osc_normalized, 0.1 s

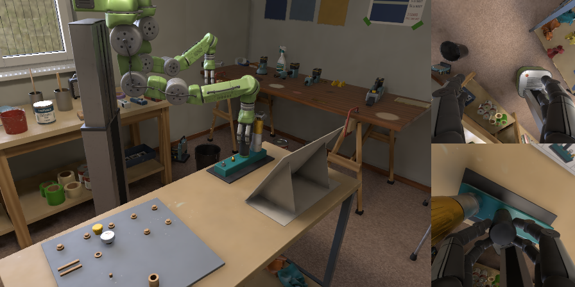R 568 -147 137, 0 -1 -100, -35 -94 1, 34, tips 18 -26 147, 18 24 146, -18 23 146, -18 -24 146. L 416 458 232, 0 0 -100, 0 -100 0, 126, tips 18 74 147, 18 -74 147, -18 -74 147, -18 74 147. Base. Camera 360 -1446 751, 5 90 -44, 100 -4 2

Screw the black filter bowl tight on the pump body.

[0.000, 0.000, 0.000, 0.000, 0.000, 0.000, 0.73, 0.000, -0.014, 0.006, 0.000, 0.025, 0.012, 0.000, 0.025, 0.011, 0.000, -0.025, 0.013, 0.000, 0.000, 0.000, 0.000, 0.000, 0.000, -1.00, 0.000, 0.000, 0.000, 0.000, 0.000, 0.000, 0.000, 0.000, 0.000, 0.000, 0.000, 0.000, 0.000, 0.000, 0.000]
